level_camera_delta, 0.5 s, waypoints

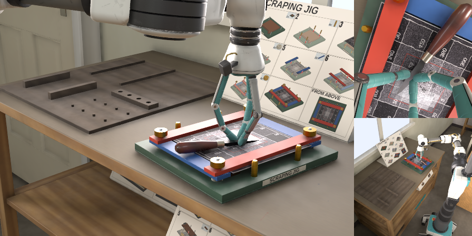R 126 458 1073, -3 100 -1, -49 -1 87, 5, tips 0 -12 199, 2 6 198, -7 5 198. Base. Camera 508, 0 36 93, 100 0 0

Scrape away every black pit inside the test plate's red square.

R505504489499511500495t500506499i496493498m505497499
